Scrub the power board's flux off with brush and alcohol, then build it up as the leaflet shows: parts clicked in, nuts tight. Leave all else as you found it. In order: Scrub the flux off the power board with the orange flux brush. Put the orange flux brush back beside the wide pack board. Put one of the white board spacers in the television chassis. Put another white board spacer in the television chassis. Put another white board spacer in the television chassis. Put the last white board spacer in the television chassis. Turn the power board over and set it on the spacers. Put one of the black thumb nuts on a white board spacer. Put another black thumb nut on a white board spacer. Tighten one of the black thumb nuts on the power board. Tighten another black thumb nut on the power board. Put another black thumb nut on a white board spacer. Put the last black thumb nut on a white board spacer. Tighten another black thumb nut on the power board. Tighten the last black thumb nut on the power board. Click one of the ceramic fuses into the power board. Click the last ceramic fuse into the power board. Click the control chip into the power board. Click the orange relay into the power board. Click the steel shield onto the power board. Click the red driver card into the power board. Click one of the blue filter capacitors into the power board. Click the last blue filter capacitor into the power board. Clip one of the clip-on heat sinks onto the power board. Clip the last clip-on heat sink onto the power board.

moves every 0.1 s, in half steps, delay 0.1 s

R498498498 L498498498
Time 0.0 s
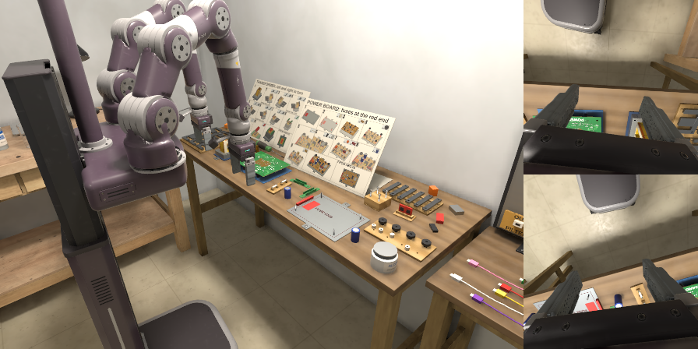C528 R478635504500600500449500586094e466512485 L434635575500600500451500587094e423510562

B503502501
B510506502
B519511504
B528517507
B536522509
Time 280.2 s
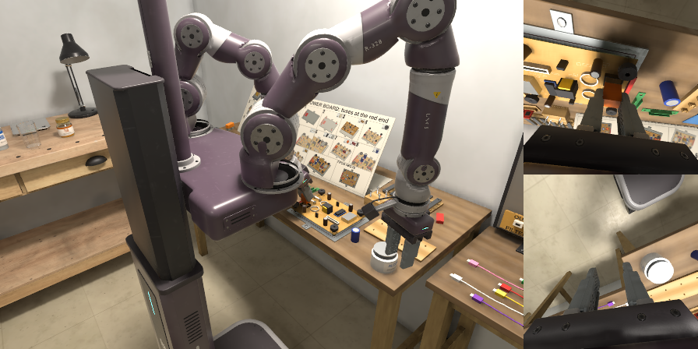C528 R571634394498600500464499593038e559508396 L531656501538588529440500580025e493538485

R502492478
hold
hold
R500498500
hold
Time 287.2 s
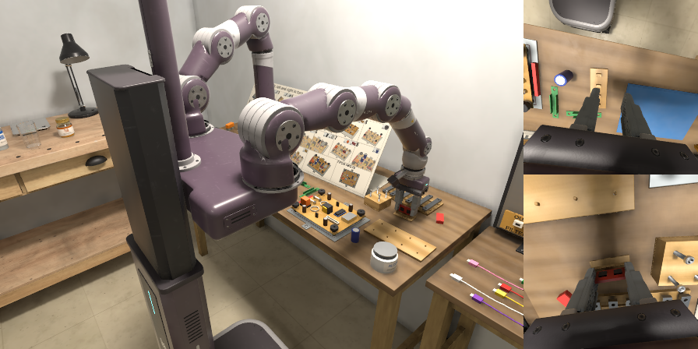C528 R610662487500600500432500573043e566560455 L499645540499600499440501580035e491519533

R490432498
R475414494500502500500
R447426489500506500500
R418460483500508502500
R398486478500508502500
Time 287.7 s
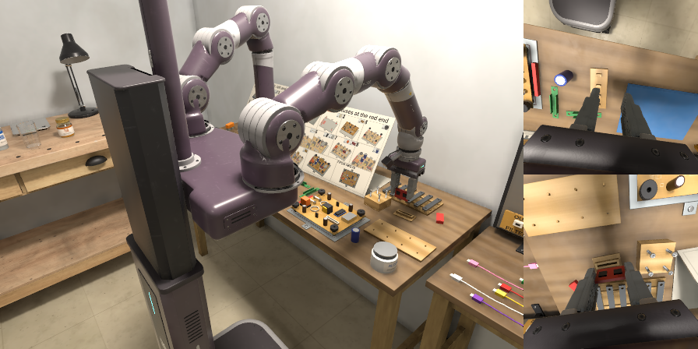C528 R599646485501600501435500576043e562537456 L499645540499600499440501580035e491519533

R392494477500508502500
R392498477500506502500
R394498477500506502500
R392498477
R392498479500502502500
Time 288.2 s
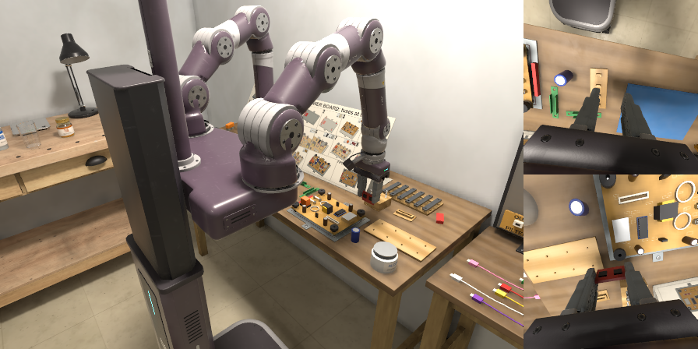C528 R570645479501600501439500579043e550524459 L499645540499600499440501580035e491519533

R394502479
R398506478500502500500e460488530 Le498500500
R422520482
R459538489
R485538495
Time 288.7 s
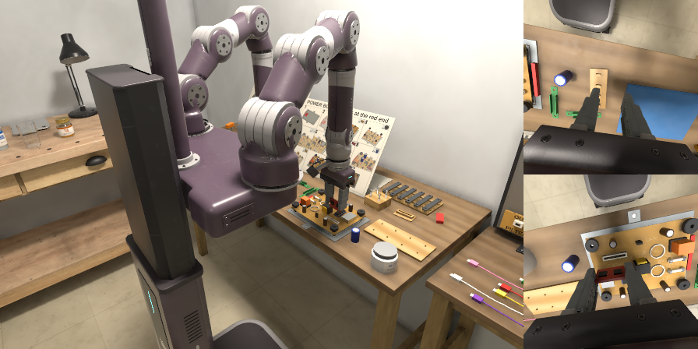C528 R548651475500600500440500580043e542524466 L499645540499600499440501580035e491519533

R496520497
R498504498500500500500
hold
hold
R500498500
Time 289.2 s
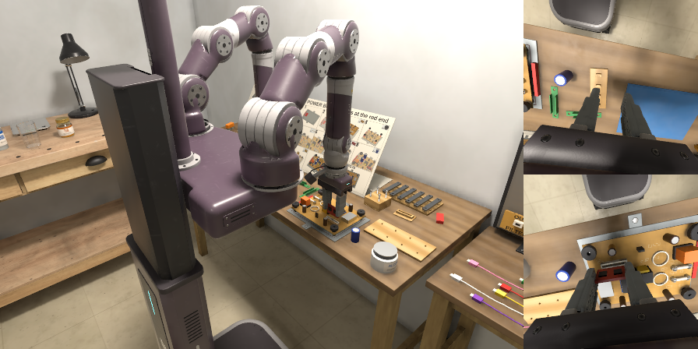C528 R548653475500600501440500580043e542527467 L499645540499600499440501580035e491519533

R501498504498498502500
R499498506497498504500
R499502506
R500506502
R498510500
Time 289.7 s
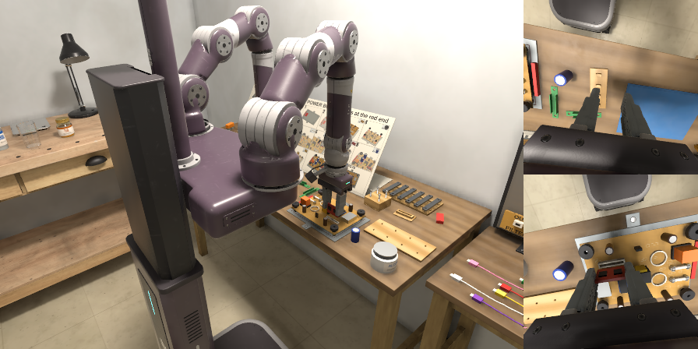C528 R548653477499600499439500580043e542528467 L499645540499600499440501580035e491519533

R498510498
R500508498
R500508498
R498510498
R498510498
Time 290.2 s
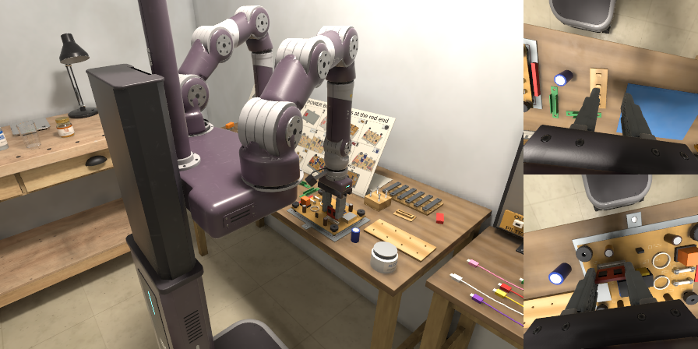C528 R548657477499600499439500580043e543531468 L499645540499600499440501580035e491519533

R498510498
R498510498
R498510498
R498514498
R500520498
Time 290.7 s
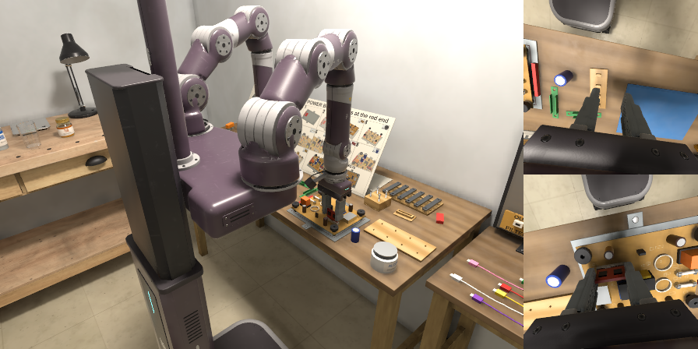C528 R548658477500600500439500580043e543532468 L499645540499600499440501580035e491519533

R500500498
hold
hold
hold
hold
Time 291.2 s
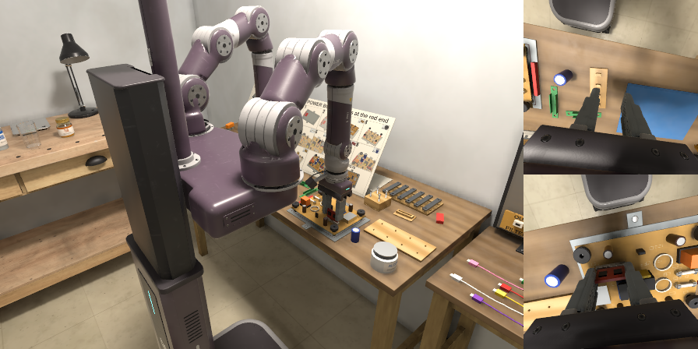C528 R548658477499600500439499580043e542532467 L499645541499600499440501580035e491519533

hold
R499496496
R499494496
hold
R498498498500498500500
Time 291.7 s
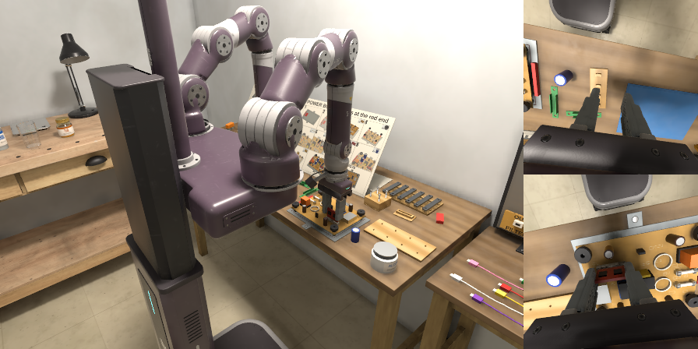C528 R548657477499600500440500580043e543532467 L499645540499600499440501580035e491519533

R498500498
R498506498
R498510500
R498512498
R498516498
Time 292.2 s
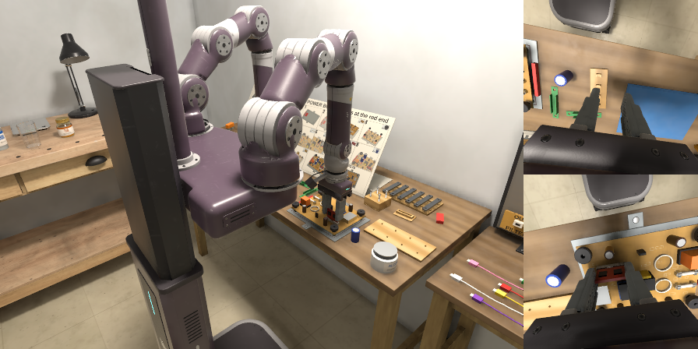C528 R548658477499600500439499579043e543532467 L499645540499600499440501580035e491519533

R500500500
hold
hold
hold
hold
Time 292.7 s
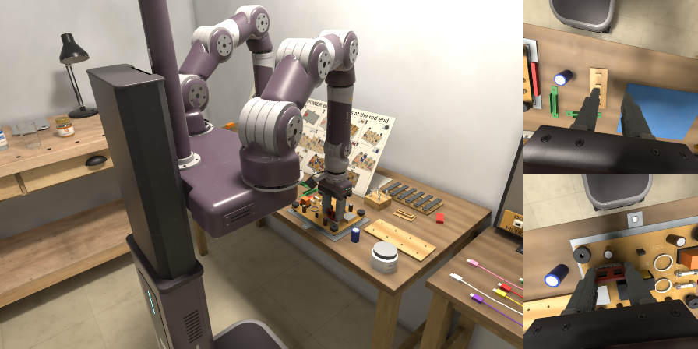C528 R548658477499600500439500579043e542532468 L499645540499600499440501580035e491519533

hold
R499498496
R497496495
R497494495
R498494498
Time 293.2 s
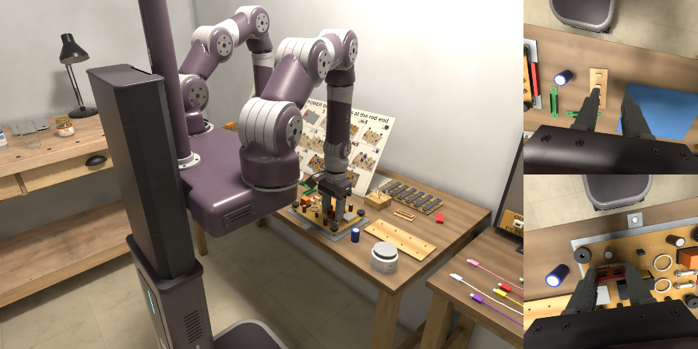C528 R548657477499600500439500579043e542532468 L499645540499600499440501580035e491519533

hold
hold
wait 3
R500500500
R502502500500500502500
R500506500
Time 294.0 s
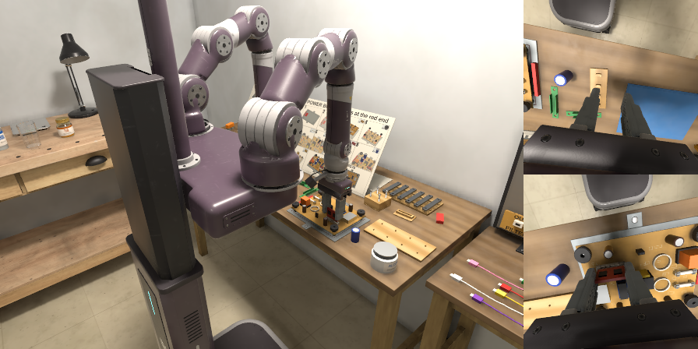C528 R548658477498600499439500579043e543532468 L499645540499600499440501580035e491519533

R500508498500500500500
R498510498
R498512498
R498514498
R498516498
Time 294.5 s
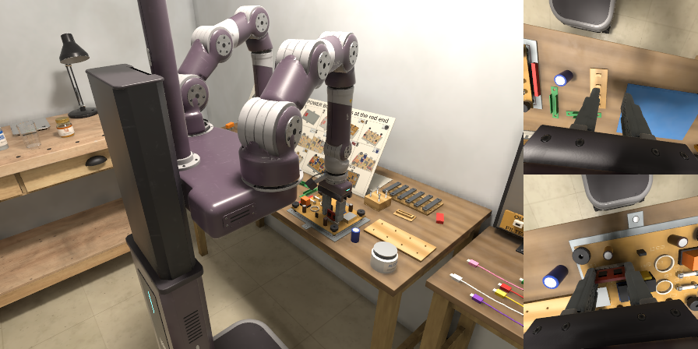C528 R548660477498600499439500579043e543534468 L499645540499600499440501580035e491519533

R498516498
R498516498
R500498498
hold
hold
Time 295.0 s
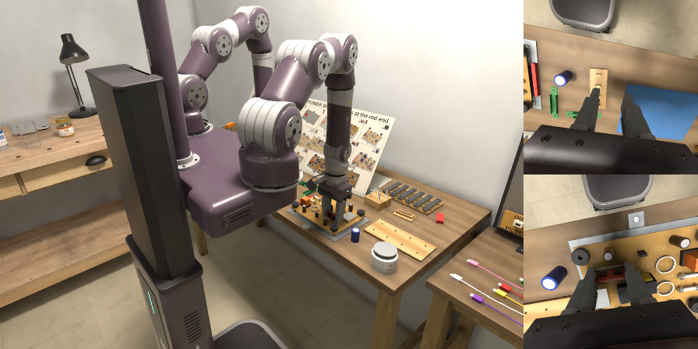C528 R548660477498600499439500579043e543534468 L499645541499600498440501580035e491519533

hold
hold
hold
R498500498500500500510 L513504486500506500503
R498496498 L528512470500514500507
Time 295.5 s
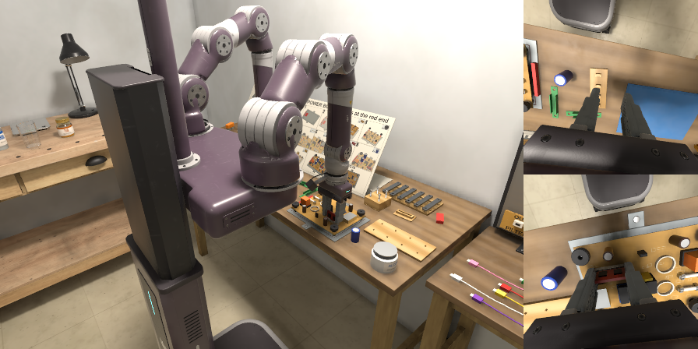C528 R548660477498600499439500579048e543534468 L500645539499600498441501581038e492519533

R500474498 L544518457502520498500
R501452494 L554520449502524498505
R506444467500502500500 L556520445500524498500
R515446440500506500500 L554522449500524498500
R521460418500506500500 L537526466500516498500
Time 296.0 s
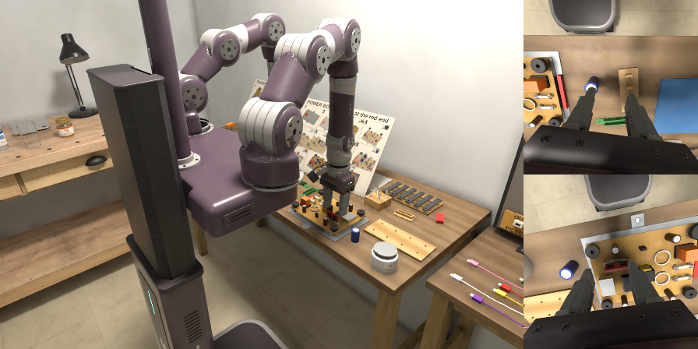C528 R550649471498600499440499580053e544523461 L513652526500600500460500592047e504525522

R523474407500506500500 L517528483500508500500
R521480402500508500500 L507516495
R520482400500508500500
R518484400500508500500
R517484403500510500500
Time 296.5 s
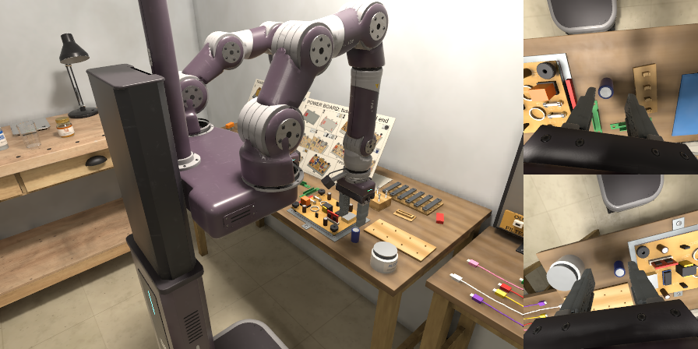C528 R557643444499600500446500584053e552516441 L516656524500600499463500593047e507529520

R521482406500510500500
R523482405500510500500
R523480405498510500500
R525480405498512500500
R527478407498514498500
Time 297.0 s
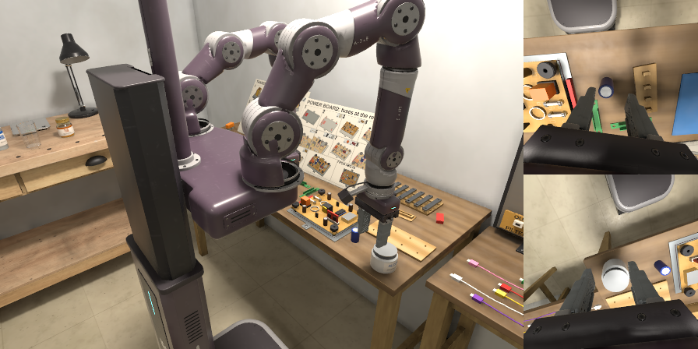C528 R564638418499600500455500589053e558512416 L516656524500600500463500593047e507529520

R527478407498514500500
R529476406500512500500
R529478408500512500500
R521482425500510500500
R514486444498508498500
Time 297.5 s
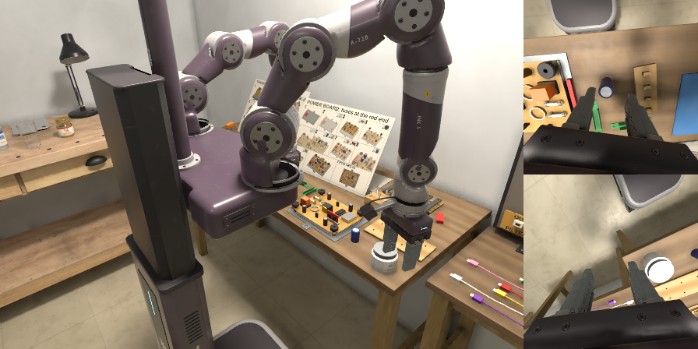C528 R571633394500600501465499594053e555508397 L516655524500600500463500593047e507529520

R505492470
hold
hold
R496500499
L498500498500500500490
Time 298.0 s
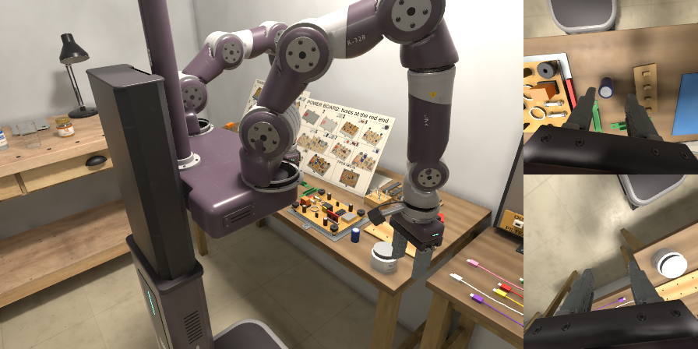C528 R572632390500600500467500594053e554508394 L516656524500600500463500593047e507530520

L497506491502500498500
R498498500 L497514485
Re498500500 L498528489e518528499
L498538498e517538505
L498526500e509528506
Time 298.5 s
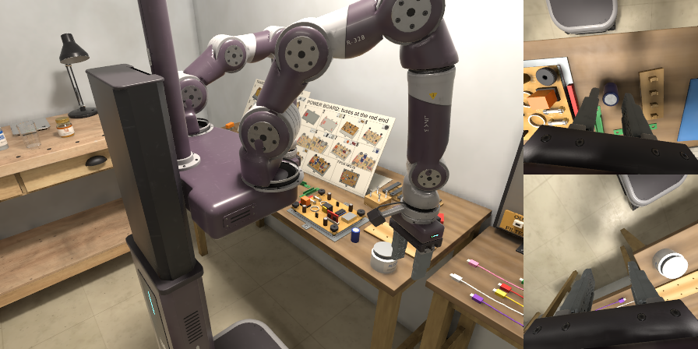C528 R572632390500600500467500594053e554508394 L516662522500600501463499593037e510535520

L498508502500500500463e504510503
Le502500502
L498498500
hold
L498494500
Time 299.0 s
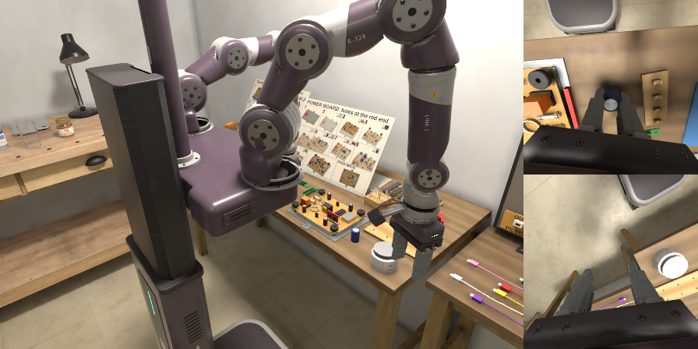C528 R572632390500600500467500594053e555508394 L516663522500600501463499593023e511536520

L498476500
L498454500500498498500
L507434495498490500500
L517426487498482500500
L535446474500462500500
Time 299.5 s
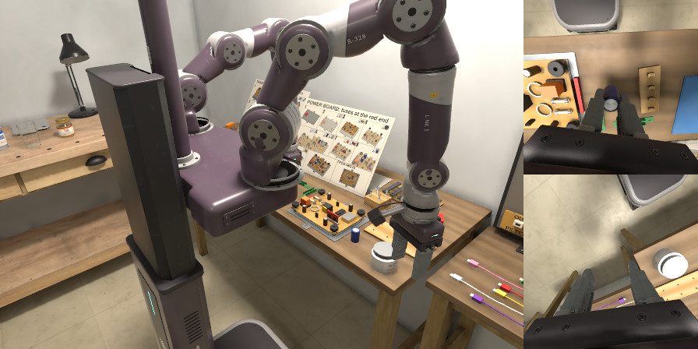C528 R572632390500600500467500594053e555508394 L519648519501600500453500588023e508523516

L556472461500444502500
L567490455500434502500
L569496453500432498500
L568498451500432498500
L563500452500434498500
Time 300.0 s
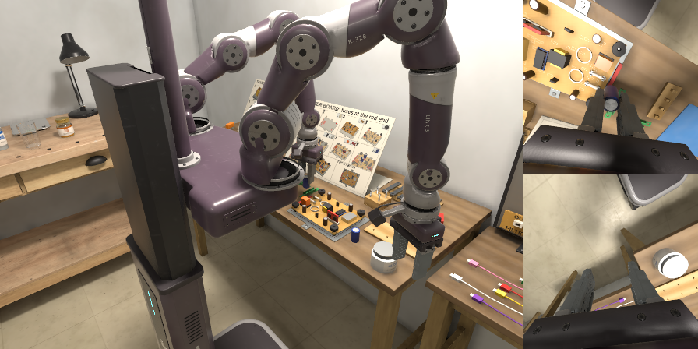C528 R572632390500600500467500594053e555508394 L535646508500600501413499550023e514523503

L558512458500440498500
L549528464498448498500
L530538477498468498500
L510542492
L498528500
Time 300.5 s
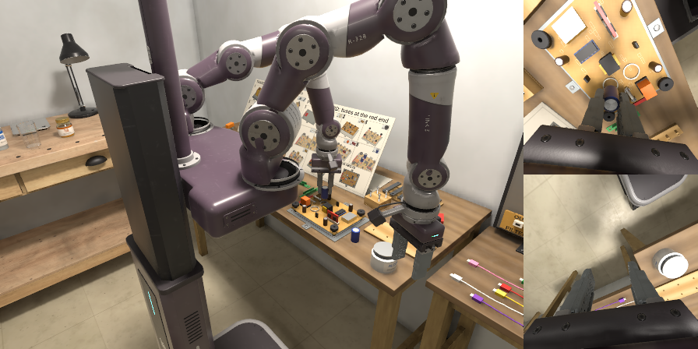C528 R572632390500600500467500594053e554508394 L546654500500600501401499514023e519533497

hold
hold
hold
L498500500
L498502498498500500500
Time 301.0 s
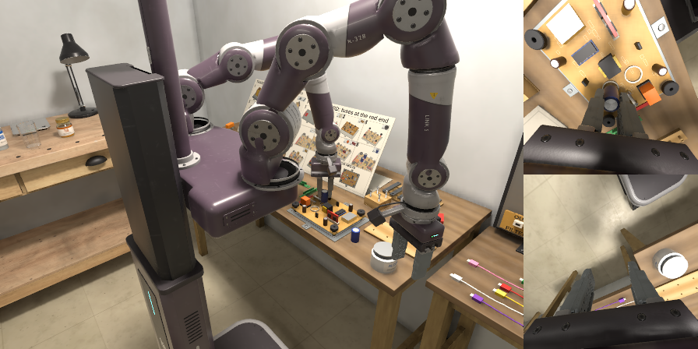C528 R572632390500600500467500594053e554508394 L546655500500600501401500515023e519534497

L498506498496500499500
L498508500
L496508499
L496508499
L498510500
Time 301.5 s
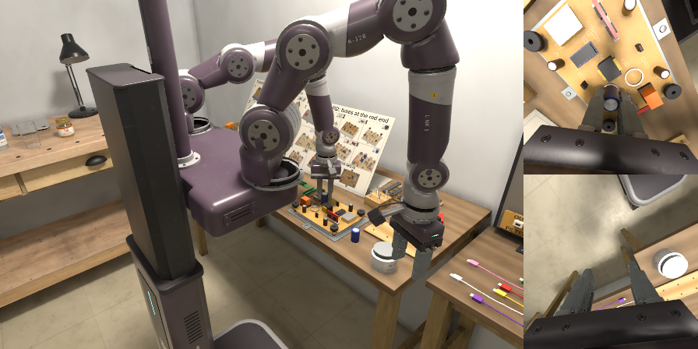C528 R572632390500600500467500594053e554508394 L546658500500600499401500515023e520536497

L498512500
L498512500
L498514500
L498516500
L498498500
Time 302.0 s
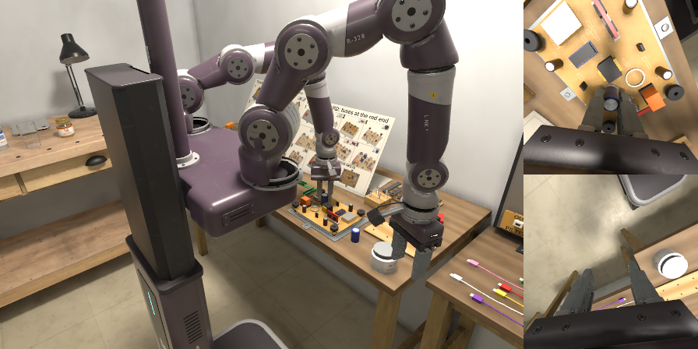C528 R572632390501600500467500594053e555508394 L546658500500600499401500515023e520537498

hold
hold
hold
hold
hold
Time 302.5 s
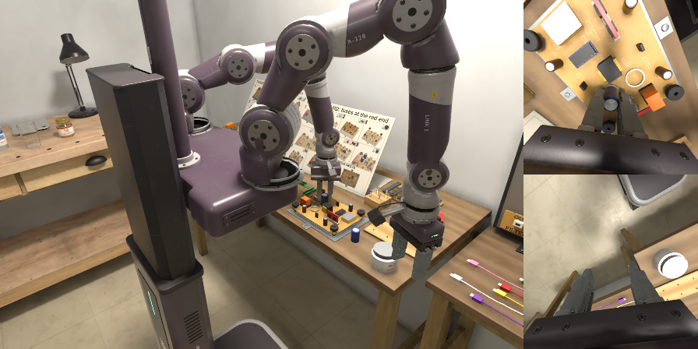C528 R572632390500600500467500594053e554508394 L546658500500600499401500515023e520537497

R493504527500486500500 L498498500500500500511
R488512557500472500497 L498494500
R486518581500462500500 L498474500
R481522598500454500497 L491452503
R479524606500448498500 L464450518498506500500
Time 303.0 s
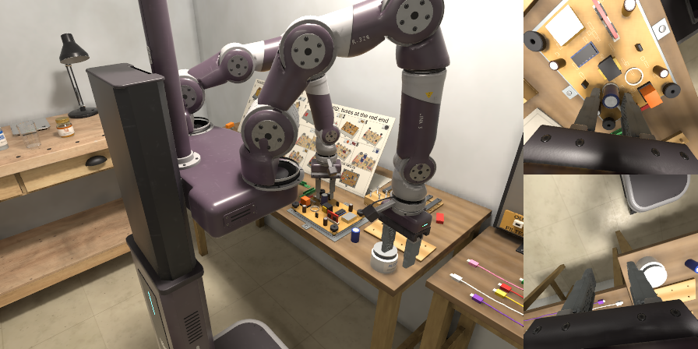C528 R570637407500600500442500582048e557511407 L546653500500600499401500515034e518531497

R479526606500450498500e477530585 L433460537498514500500e489474516
R477526606500450500500 L417470546500518500500e470456541
R475526605500448500500e481530584 L410478549500518500500e483478525
R479526606502450500500e485528583 L410484549500518502500
R481526606502450498500 L408484551500520502500
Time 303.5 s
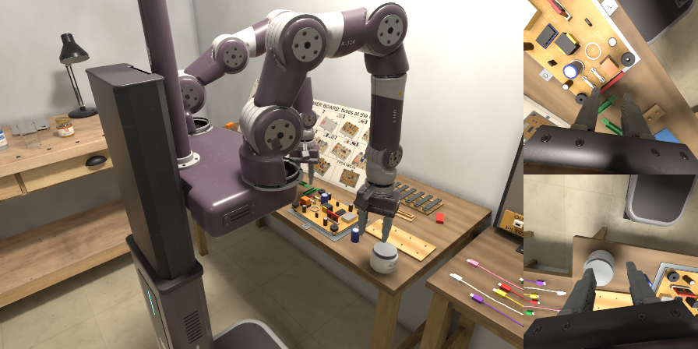C528 R565644436500600499411500546048e552519430 L525645512501600499404501530034e511520509

R480528604502452498500 L408484551500520500500
R481530598502456500500 L406486548500518500500
R485540564502470500500 L405488546498516500500
R493546529504486501500 L406486546498516500500
R497530508 L412482549500514502500
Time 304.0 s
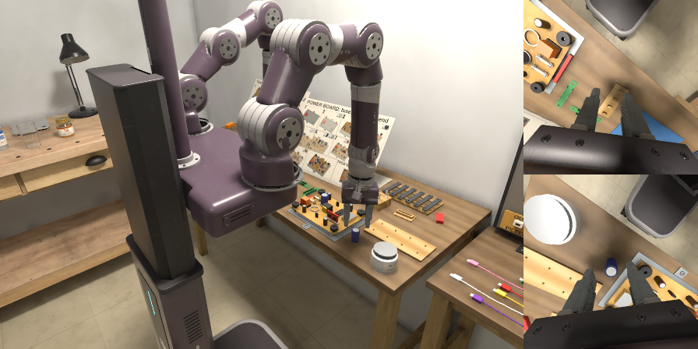C528 R561654456500600499401500515048e550529447 L500642526501600499411502545034e497515526

L412482549502512502500
R500498498500500498500 L410484547502510502500
L410484549500508502500
L412484549500506502500
L412484549502506502500
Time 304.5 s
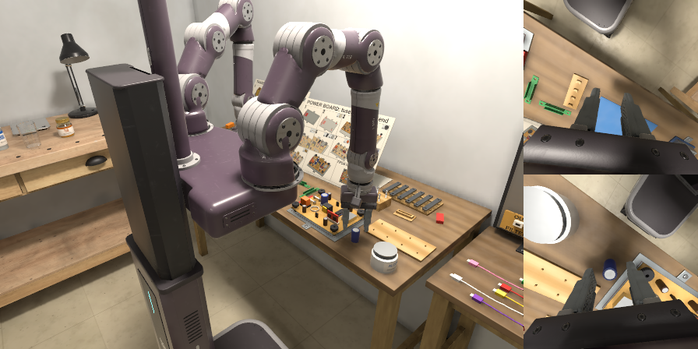C528 R561655456500600500401500515048e550530447 L476637541501600499415502553034e474510540

L412484549502506502500
L412482549
L412482547502504500500
L416484548500506500500
L432484543
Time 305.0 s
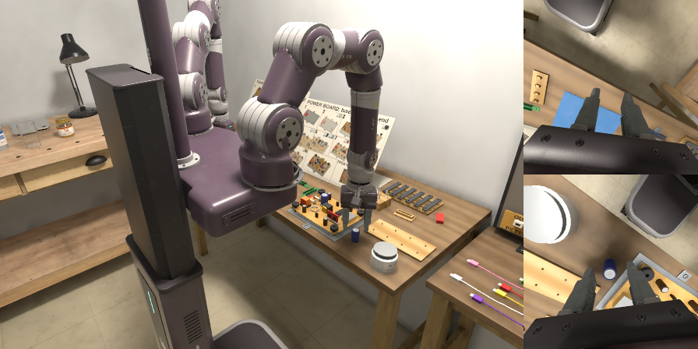C528 R561655456500600500401500515048e550530447 L453634553500600499418500558034e451508546

L451484534500502500500
L473492516
hold
L498498500
hold
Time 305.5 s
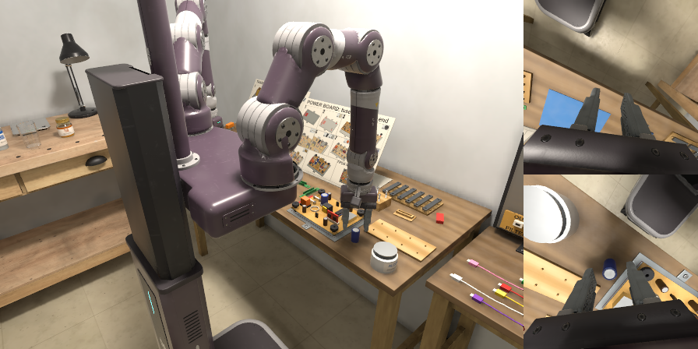C528 R561655456500600500401500515048e550530447 L446632558500600499419501558034e445507546

R500500500502500500489
R503504505
R506512509
R505528507
R502538502
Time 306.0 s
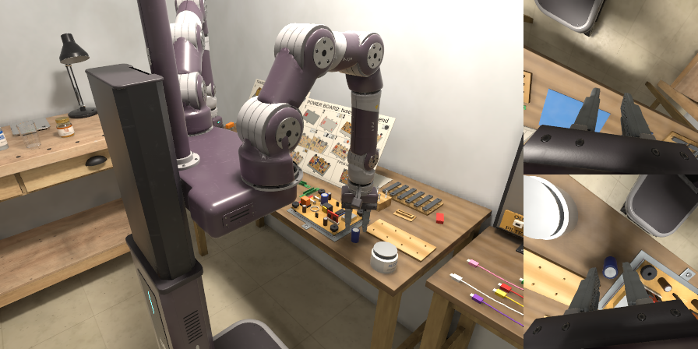C528 R562659458500600500401500514037e552534449 L446632558500600499419500558034e445507546

R500526498
R499508496500500498463
hold
R500498498500500500500
hold
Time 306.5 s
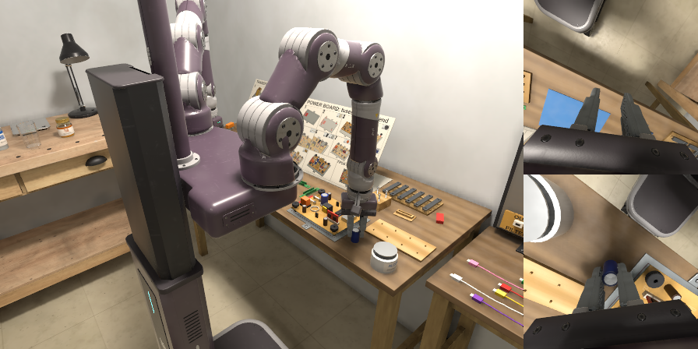C528 R562662458500600500401500514024e552537449 L446632558500600499419500558034e445507546

R500494498
R498474498
R498450500
R495426503500496500500
R488416512500490500500
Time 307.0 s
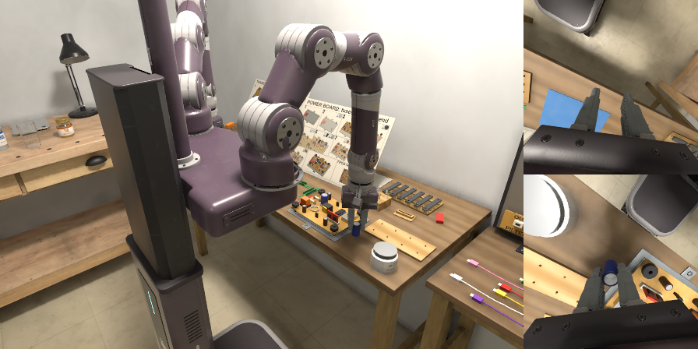C528 R562652458501600501401501513024e549527448 L446632558500600499419500558034e445507546

R471436539500474500500
R452468565500458502500
R444488575500450502500
R441496579500448502500
R439498581502448500500
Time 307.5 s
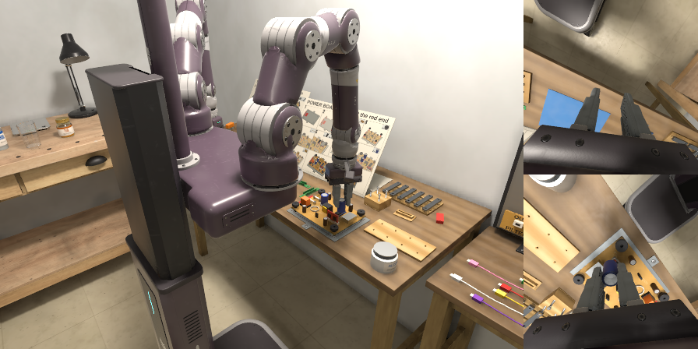C528 R550643475501600499403501476024e536520457 L446632559500600499419500558034e445507546

R440500577502448500500
R444510573502452502500
R450522564502458502500
R471534538502474500500
R490540512
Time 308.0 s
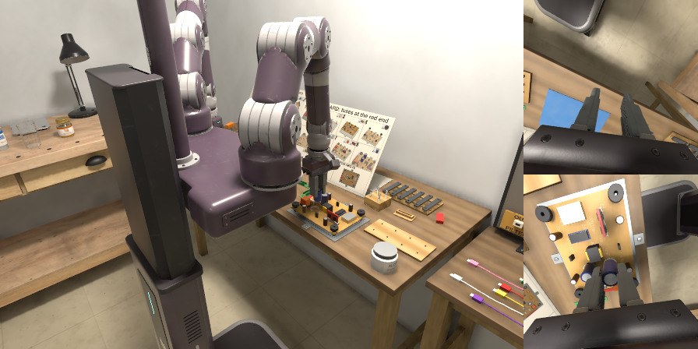C528 R536649493501600499420500440024e526527468 L446632559500600499419500558034e445507546

R498526500
R499508496
hold
hold
hold
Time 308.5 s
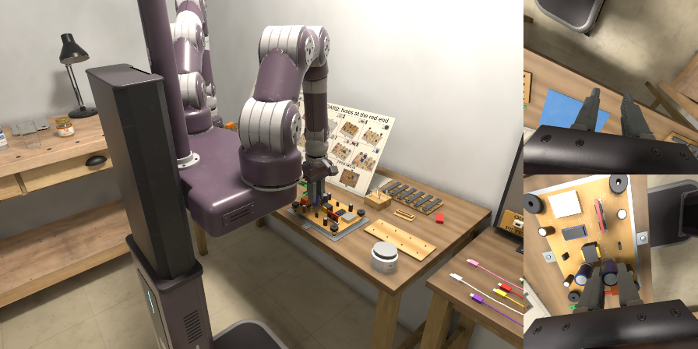C528 R536652493501600500420501440024e526530469 L446632558500600499419500558034e445507546

R499498504
R499498508500500502500
R499500508
R499502506
R500504502
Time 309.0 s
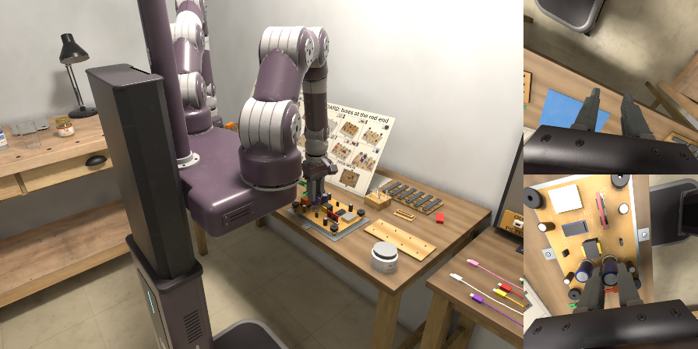C528 R536652495500600500420500440024e526531470 L446632558500600499419500558034e445507546

R498508498
R498510498
R500510498
R501510496
R501510496
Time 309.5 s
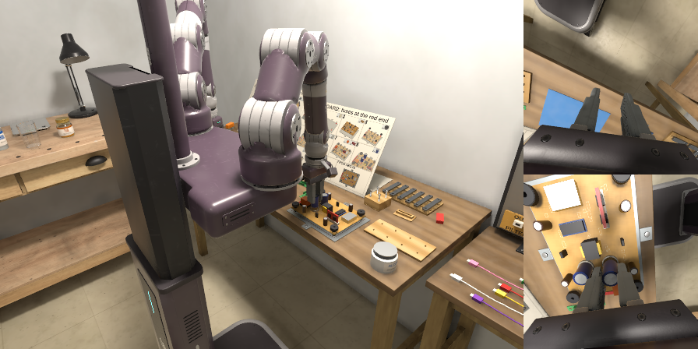C528 R536655495500600500420500440024e527533471 L446632558500600499419500558034e445507546

R498508498
R498508498
R498510498
R500510498
R501510496
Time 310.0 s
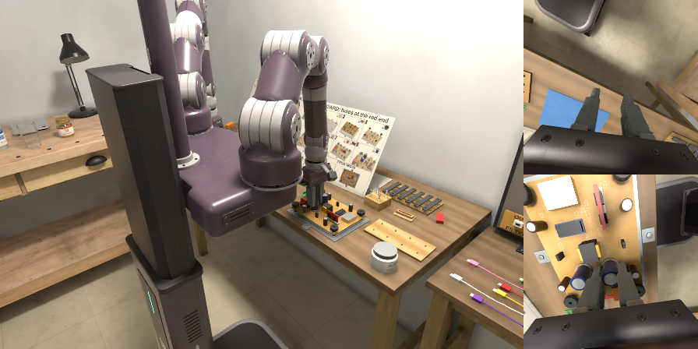C528 R536658495500600500420500440024e527536472 L446632558500600499419500558034e445507546

R501512496
R499516496
R500498498
hold
hold
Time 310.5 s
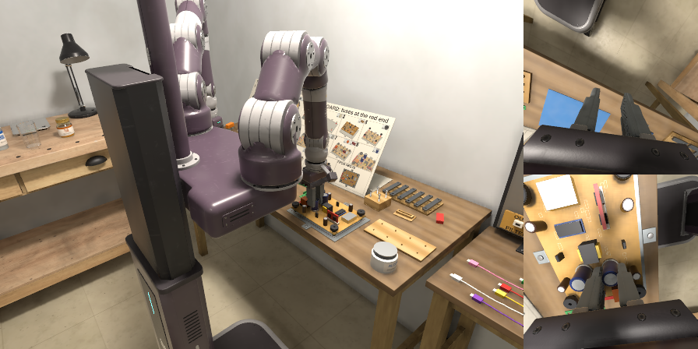C528 R536658495500600500420500440024e527536472 L446632559500600499419500558034e445507546

hold
hold
hold
R498498498500500500511
hold
hold
